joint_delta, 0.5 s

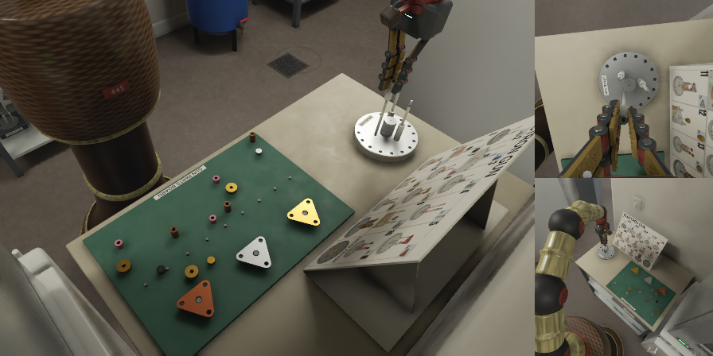R joints -33 44 24 60 0 51 -54, 642 405 177, -1 0 -100, 100 -5 -1, 10. Torso joints 411. Base. Camera 935 -236 666, -45 44 -78, 68 73 2

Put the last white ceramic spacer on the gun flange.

R500522506491500482500490 B500500500
